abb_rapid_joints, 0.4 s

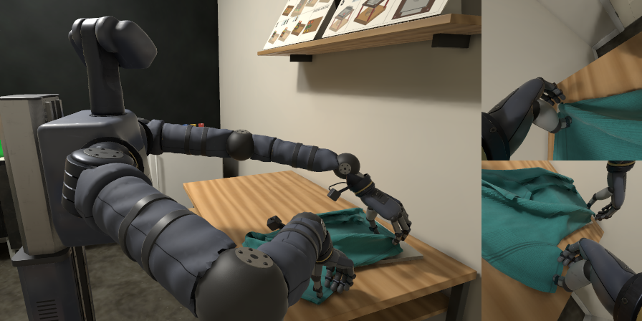R joints 77 58 -96 113 54 -45 37, 523 -182 819, 2 1 -100, 86 52 2, 27, tips 14 26 124, 21 68 125, 4 68 125, -13 69 122, -28 70 109. L joints 85 -10 -99 25 99 -40 -33, 751 -83 876, 29 13 -95, -50 87 -4, 38, tips 15 -20 124, 21 -73 125, 4 -73 125, -13 -74 121, -28 -75 109. Torso joints 630. Base. Camera 204 -758 1300, 19 95 -26, 98 -20 -1
T_ROB_R: MoveAbsJ [76.9,57.6,-95.7,113.0,54.0,-44.8,37.5], vmax, fine, tool0;
T_ROB_R: g_MoveTo 27.4;
T_ROB_R: Set_thumb [14.5,25.8,124.2];
T_ROB_R: Set_index [21.0,68.2,125.2];
T_ROB_R: Set_middle [3.9,68.2,125.2];
T_ROB_R: Set_ring [-12.7,68.7,121.9];
T_ROB_R: Set_little [-27.5,70.4,109.3];
T_ROB_L: MoveAbsJ [85.3,-9.8,-98.7,25.1,98.7,-40.0,-32.8], vmax, fine, tool0;
T_ROB_L: g_MoveTo 37.9;
T_ROB_L: Set_thumb [14.8,-20.4,124.4];
T_ROB_L: Set_index [21.4,-73.1,125.4];
T_ROB_L: Set_middle [4.1,-73.4,125.5];
T_ROB_L: Set_ring [-12.8,-73.9,121.4];
T_ROB_L: Set_little [-27.6,-75.4,109.1];
Set_torso [629.9];
Set_base [0.0,0.0,0.0];

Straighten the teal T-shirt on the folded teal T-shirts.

T_ROB_R: MoveAbsJ [76.6,57.5,-95.7,112.8,53.7,-44.6,37.6], vmax, fine, tool0;
T_ROB_R: g_MoveTo 27.1;
T_ROB_R: Set_thumb [14.7,25.7,124.2];
T_ROB_R: Set_middle [4.0,68.3,125.1];
T_ROB_R: Set_ring [-12.7,68.8,121.9];
T_ROB_R: Set_little [-27.5,70.6,109.3];
T_ROB_L: MoveAbsJ [85.3,-9.5,-98.9,25.7,98.4,-39.7,-32.3], vmax, fine, tool0;
T_ROB_L: g_MoveTo 38.0;
T_ROB_L: Set_thumb [14.9,-20.2,124.4];
T_ROB_L: Set_index [21.3,-73.2,125.3];
T_ROB_L: Set_middle [4.1,-73.4,125.4];
T_ROB_L: Set_ring [-12.8,-74.0,121.4];
T_ROB_L: Set_little [-27.6,-75.6,109.1];
